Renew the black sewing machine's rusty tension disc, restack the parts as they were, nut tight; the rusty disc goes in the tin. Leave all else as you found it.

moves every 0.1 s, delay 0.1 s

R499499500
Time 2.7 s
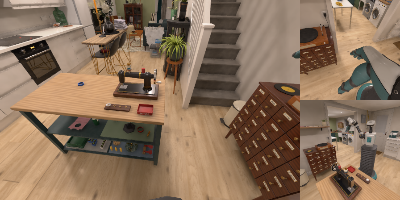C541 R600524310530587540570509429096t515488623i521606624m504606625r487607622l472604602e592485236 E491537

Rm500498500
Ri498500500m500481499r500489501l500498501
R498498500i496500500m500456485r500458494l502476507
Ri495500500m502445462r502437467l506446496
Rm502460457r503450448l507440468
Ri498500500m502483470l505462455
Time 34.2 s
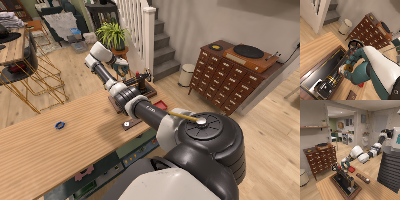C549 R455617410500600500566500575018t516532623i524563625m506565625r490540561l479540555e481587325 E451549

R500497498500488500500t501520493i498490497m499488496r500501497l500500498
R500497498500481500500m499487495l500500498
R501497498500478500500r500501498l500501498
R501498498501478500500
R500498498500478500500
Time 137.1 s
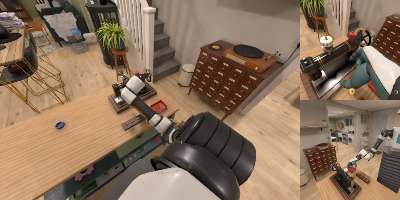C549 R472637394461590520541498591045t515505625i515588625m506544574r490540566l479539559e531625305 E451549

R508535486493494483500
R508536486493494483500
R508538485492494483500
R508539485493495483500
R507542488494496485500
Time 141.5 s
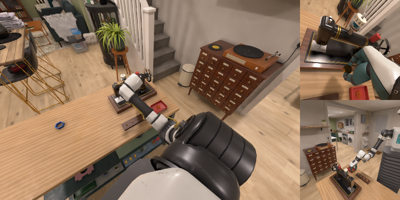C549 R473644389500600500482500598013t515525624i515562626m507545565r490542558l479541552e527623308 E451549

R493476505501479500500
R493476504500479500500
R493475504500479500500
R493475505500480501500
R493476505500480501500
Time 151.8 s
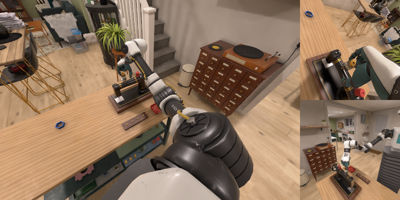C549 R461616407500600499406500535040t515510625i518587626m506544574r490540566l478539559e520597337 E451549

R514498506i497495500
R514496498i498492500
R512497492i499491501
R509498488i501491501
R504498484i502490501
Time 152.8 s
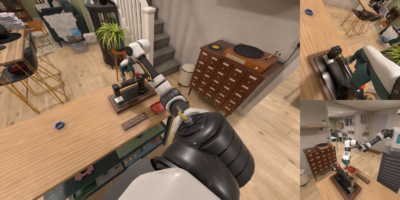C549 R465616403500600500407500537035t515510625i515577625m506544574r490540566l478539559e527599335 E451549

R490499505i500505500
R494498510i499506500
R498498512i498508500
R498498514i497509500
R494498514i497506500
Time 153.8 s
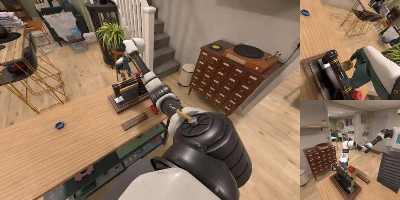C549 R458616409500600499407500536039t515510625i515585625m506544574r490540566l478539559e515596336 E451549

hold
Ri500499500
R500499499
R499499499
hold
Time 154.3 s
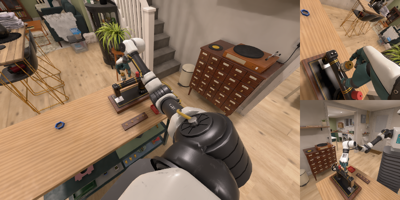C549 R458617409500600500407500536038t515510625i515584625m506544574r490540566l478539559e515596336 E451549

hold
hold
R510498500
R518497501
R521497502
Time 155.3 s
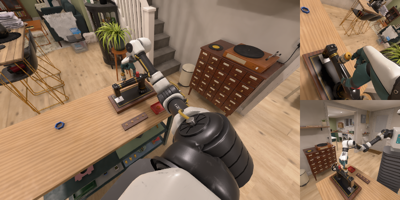C549 R467616409500600500407500537041t515510625i512588625m506544574r490540566l478539559e524596336 E451549

R495499481i504491500
R489500482
R486499489i502501500
R487499496i501503500
R489499503i499505500
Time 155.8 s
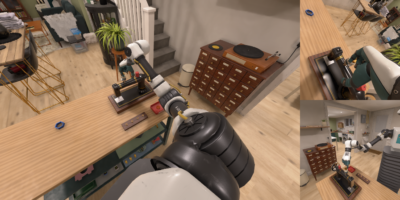C549 R463616403500600500407500537035t515510625i517577625m506544574r490540566l478539559e526600335 E451549

R493499508i498506500
R497498511i498507500
R501498514i497508500
R506498516i497507500
R510499514
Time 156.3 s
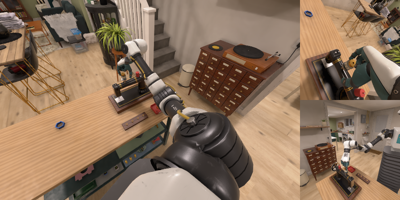C549 R461617408500600499407500535041t515510625i516589625m506544574r490540566l478539559e519597337 E451549

R513499508i497496500
R514497501i497493500
R513496495i499492501
R510497490i501492501
R506498486
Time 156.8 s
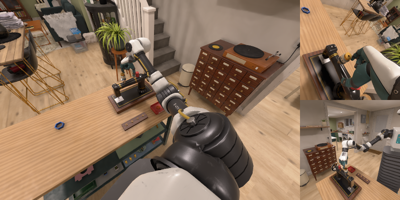C549 R466616409500600500407500537040t515510625i512587625m506544574r490540566l478539559e523596336 E451549

R500499483i502493500
R494499482i502496500
R489499483i502499500
R486499488i502502500
R486500495i502505500
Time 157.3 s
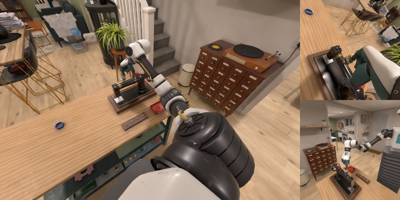C549 R465616403500600500407500537035t515510625i515576625m506543574r490540566l478539559e527599335 E451549

R488500503i501506500
R491499508i500508500
R495498512i499507500
R500498514i498508500
R505498516i498506500
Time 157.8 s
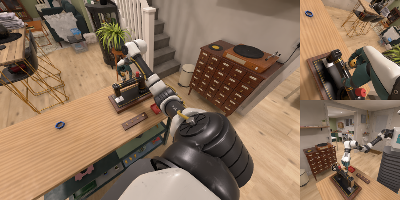C549 R460617406500600499407500536038t515510625i518584626m506544574r490540566l478539559e520598336 E451549

R509498514i498501500
R513498508i497497500
R514497502i497494500
R514498495i498493500
R511498490i500492500
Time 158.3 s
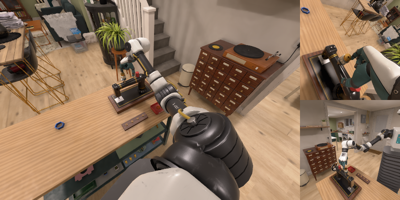C549 R465617410500600499407500536041t515510625i513588625m506544574r490540566l478539559e521595336 E451549

R507498485i501493500
R501498483
R494498482i502498500
R489498483
R485499488i502503501
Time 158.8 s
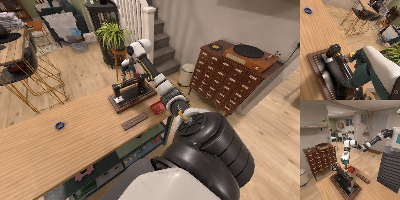C549 R466616404500600500407500537036t515510625i514578625m506544574r490540566l478539559e527598335 E451549

R484499495i502505501
R486499503i501505501
R490499509i500506500
R495498513i499506500
R500498515
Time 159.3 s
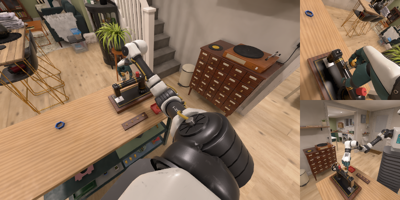C549 R460617405500600499407500536037t515510625i518581626m506544574r490540566l478539559e520599335 E451549

R506498516i498506500
R510498515i496502499
R513499509i497497499
R514497502i498494500
R514497494i499494500
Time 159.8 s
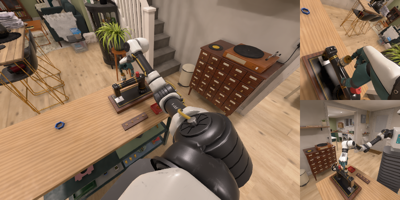C549 R464617410500600499407500536041t515510625i514589625m506544574r490540566l478539559e520595336 E451549

R511497490i500494500
R506498485i502494500
R501499483i503495500
R494499481i503497501
R489499482
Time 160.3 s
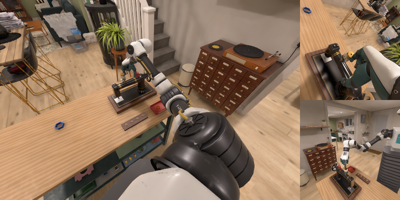C549 R467617406500600500407500537037t515510625i514580625m506544574r490540566l478539559e527598335 E451549

R485499488i502503501
R485499495i501504500
R487499504i500504500
R490499509i499504500
R495498512i499504500
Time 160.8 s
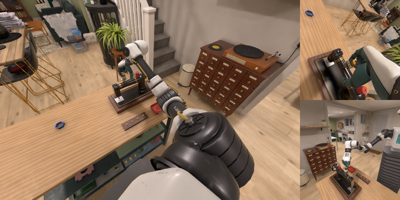C549 R461617404500600499407500536037t515510625i517581626m506544574r490540566l478539559e524600334 E451549

R498498514i498505500
R493498516i498508500
R486498517i496507499
R484499510i497502499
R488498503i499498500
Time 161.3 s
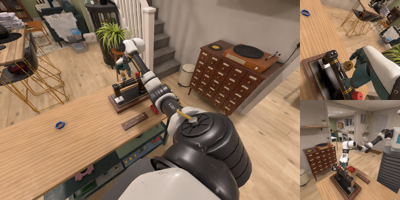C549 R456617410500600499407500536040t515510625i515587625m506544574r490540566l478539559e512594336 E451549

R495497498
Ri500497500
R500498497
hold
hold
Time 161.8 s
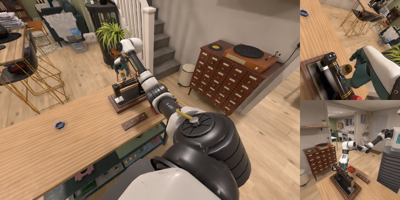C549 R455617410500600500407500536038t515510625i515583625m506544574r490540566l478539559e511594336 E451549

Rt500511500i500488500
hold
Rt500510500i500488500
Rt499510500i500488500
Rt499510500i500488500
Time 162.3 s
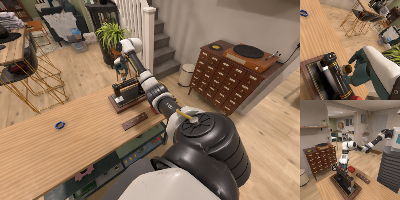C549 R455617410500600500407500536021t515521625i515571625m506544574r490540566l478539559e511594336 E451549

Rt500511500i500495500
Rt500501499i500498499
Rt501506498i501492498m500500499r500500499
Rt501511496i502486496m500500497r500500497l501500497
Rt502516496i503483495
R501497498500505500500t502516496m500500497r500500497
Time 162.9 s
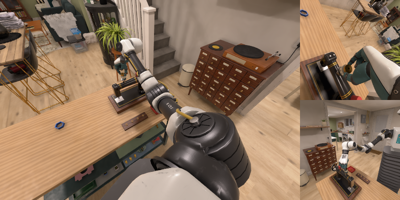C549 R455617410500600500407500536012t515527624i515563625m506544573r490540565l479539558e511594336 E451549

R501497498500513500500t502517496m500500497r500500497l501500498
R500497498500520500500m500500497l500500498
R500497498501523500500m500500497r500500497l500500498
R500498498501524500500m500500497l500500498
R500498498500524500500t506516496m500500497r500501497l500501498
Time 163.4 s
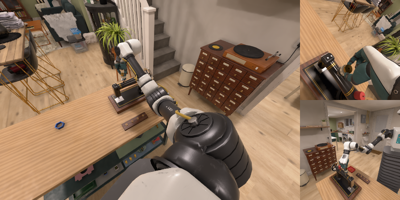C549 R455617410500600499417500556011t512527624i517563626m506544568r490540560l479539555e511598333 E451549

R500498498500521500500
R500497498500515500500t508516496m500500497r500501498l500501498
R500497498500510499500
R501498498500508499500
R500498498500500500500m500501499r499501499l500501499
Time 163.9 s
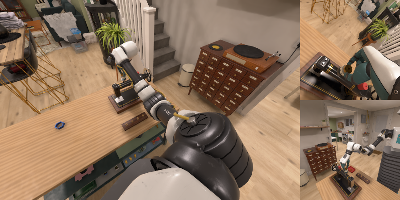C549 R455617410500600500437500578011t513527624i517563626m506544564r490541557l478541552e508602330 E451549

hold
hold
Rt507516495r500502499
hold
Rt506515496i501486496r500501500
Rt503507499i500494498r500499500
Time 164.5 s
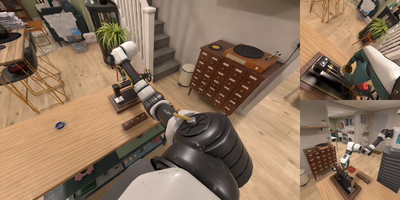C549 R455617410500600500437500578012t514527624i516563626m506545563r490543556l478542551e508602330 E451549

Rt500499500i500501500
Rt500497500i500502500
Rt500496500i500504500
Rt501491500i500510500m500499504r500499503l500500502
Rt501494500i499509500m500498507r500499504l500499503
Rm500498507r500499508l501498506
Rt501500500m500500506r500499506l501499503
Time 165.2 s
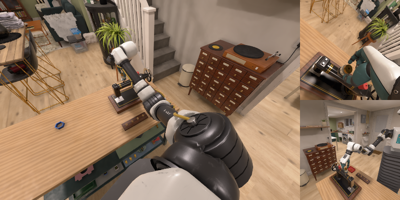C549 R455617410500600500437500578024t514519624i516573626m506544567r490541558l478541552e508602330 E451549

Rm500501504r500499504
Rm500501503r500500502l500500502
Rr500500502
R501497498i500499500m500500501
Rl500500502
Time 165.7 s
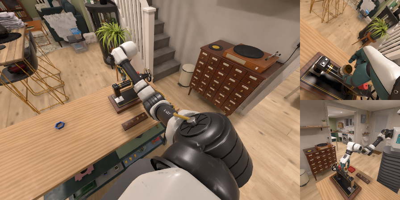C549 R455617410500600500437500578025t515519624i515575626m506544574r490540566l478540558e508602330 E451549

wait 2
Rl501499501
Rt500498500i499502500
R501492498501501500500t500490500i499510500
R501484497501502501500
R503479494500506504500
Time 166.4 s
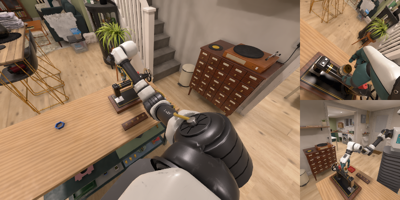C549 R455615410499600500438499579036t515512625i515582626m506544574r490540566l479539560e508601330 E451549

R506481491500511508500
R509487488500515511500
R510491487500517512500
R510494486499516512500
R510496486499516511500
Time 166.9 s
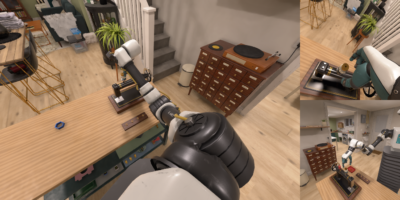C549 R458609406485599502457492590040t515509624i514584626m506544574r490540566l479539560e515605329 E451549

R509497486499516511500
R508498487500517511500
R509498487500517511500
R509499487500516511500
R509498487499516511500
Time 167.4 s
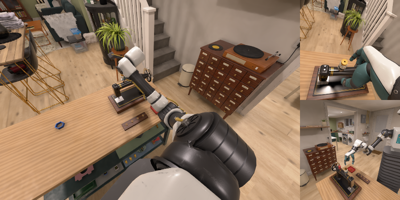C549 R462609401468594508485487598040t515509624i514584626m506544574r490540566l479539560e525611324 E451549

R508498487499516512500
R508498487500516511500
R509499486500517511500
R508499486500517511500
R508499486499516511500
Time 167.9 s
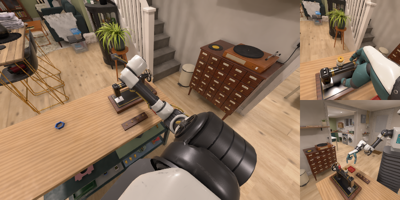C549 R465608395454587518515487598040t515509624i514584626m506544574r490540566l479539560e532616318 E451549

R508499486499516511500
R508499486500516511500
R508499485500517511500
R509499485500517511500
R509498484500515511500
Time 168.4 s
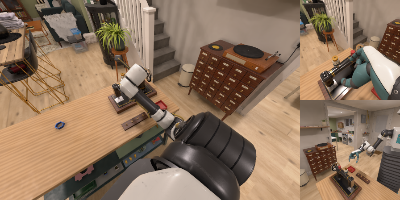C549 R469608389445577532543494590040t515509624i514584626m506544574r490540566l479539560e533622310 E451549

R508499485500514510500
R506499489500510507500
R502499494
hold
hold
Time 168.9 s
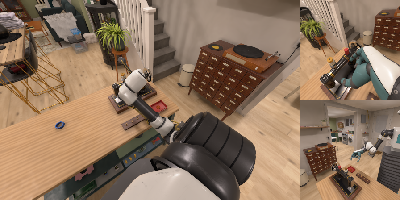C549 R472608385442570541558500581040t515509624i514584626m506544574r490540566l479539560e532626304 E451549

hold
hold
hold
R498498499
hold
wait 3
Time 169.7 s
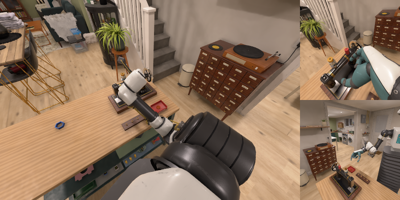C549 R472608385442571541558500582040t515509624i514584626m506544574r490540566l479539560e531626303 E451549

hold
hold
hold
hold
hold
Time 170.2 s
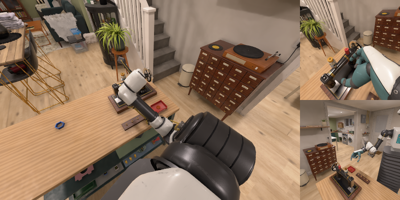C549 R472608385442571541558500582040t515509624i514584626m506544574r490540566l479539560e531626303 E451549

hold
hold
hold
hold
hold
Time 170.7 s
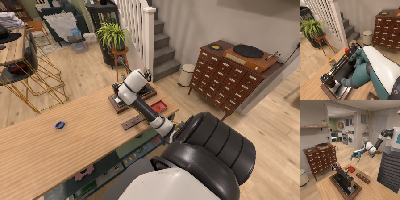C549 R472608385442571541558500582040t515509624i514584626m506544574r490540566l479539560e531626303 E451549

done
